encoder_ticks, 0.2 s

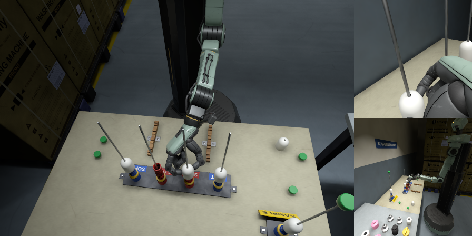R joints 49 5 92 -19 -45 82, 480 -480 140, 66 -21 -72, -31 -95 -1, 22, tips 22 28 129, 23 84 131, 8 54 76, -13 52 68. Torso joints 698. Base. Camera 712 -630 888, -48 28 -83, 60 79 -8
2602,2102,3095,1831,1534,2980,22,22,28,129,23,84,131,8,54,76,-13,52,68,698,0,0,2048

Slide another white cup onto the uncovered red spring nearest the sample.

2621,2069,3134,1860,1536,2944,23,22,27,129,23,85,131,8,54,76,-13,52,68,698,0,0,2048
